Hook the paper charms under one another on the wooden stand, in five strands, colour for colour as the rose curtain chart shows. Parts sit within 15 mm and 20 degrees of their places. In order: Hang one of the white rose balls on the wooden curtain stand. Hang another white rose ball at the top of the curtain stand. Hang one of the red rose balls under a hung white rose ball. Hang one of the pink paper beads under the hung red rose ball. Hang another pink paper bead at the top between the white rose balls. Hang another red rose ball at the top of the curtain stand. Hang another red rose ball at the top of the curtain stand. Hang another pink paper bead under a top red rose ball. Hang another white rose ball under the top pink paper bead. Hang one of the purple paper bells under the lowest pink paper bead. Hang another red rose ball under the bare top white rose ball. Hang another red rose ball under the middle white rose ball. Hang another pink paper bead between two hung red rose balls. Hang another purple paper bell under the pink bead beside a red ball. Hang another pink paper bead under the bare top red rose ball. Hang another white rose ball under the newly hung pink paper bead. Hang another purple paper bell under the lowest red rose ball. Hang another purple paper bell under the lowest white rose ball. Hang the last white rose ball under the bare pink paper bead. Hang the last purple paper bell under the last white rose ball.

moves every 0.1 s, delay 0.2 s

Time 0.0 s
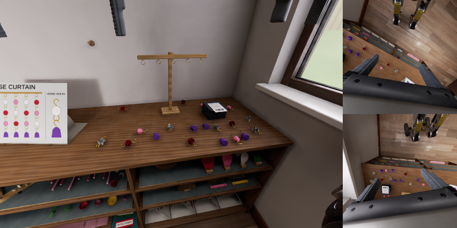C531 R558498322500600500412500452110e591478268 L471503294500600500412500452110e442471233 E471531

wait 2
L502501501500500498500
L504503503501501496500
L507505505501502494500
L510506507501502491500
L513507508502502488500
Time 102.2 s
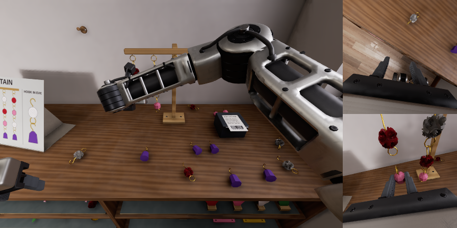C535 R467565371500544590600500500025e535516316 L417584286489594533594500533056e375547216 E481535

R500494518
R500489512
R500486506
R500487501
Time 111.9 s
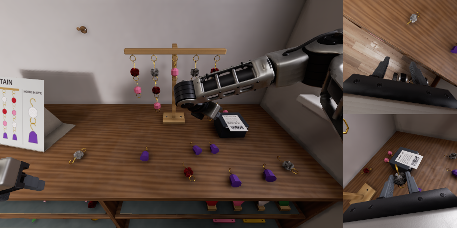C535 R539577360555557561574500433031e573517316 L417584286489594533594500533056e375547216 E481535

R449482516517467492500e480489501
R451483513517469494500e486491500
R456485511515473496500e498505502
R466488509512478498500e507515503
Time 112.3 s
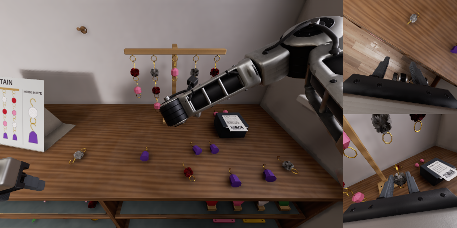C535 R516569367523531592597500476031e564513317 L417584286489594533594500533056e375547216 E481535

R478492506508485500500e510517503
R488495503505492501500e508512502
R496498502502497500500
hold
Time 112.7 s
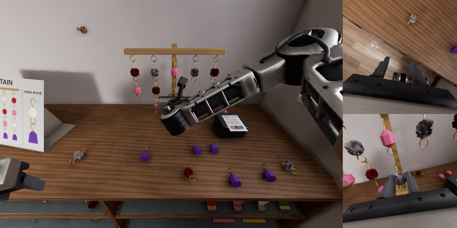C535 R505565370501518598600500499031e567519318 L417584286489594533594500533056e375547216 E481535

hold
hold
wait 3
R500500508
R500500516
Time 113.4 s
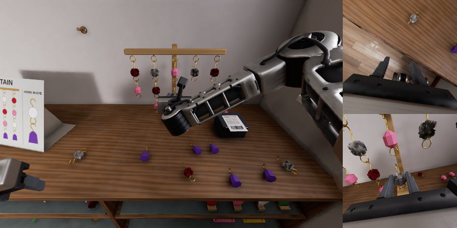C535 R505565370500518598600500500031e567519318 L417584286489594533594500533056e375547216 E481535

R500500521e504508501
R500499522e506511501
R501495518e505505500
R500489512
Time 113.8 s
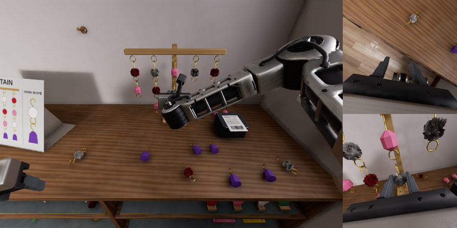C535 R505565377500518598600500500031e568521318 L417584286489594533594500533056e375547216 E481535

R500486506
R500487501
R500493496
R500498492
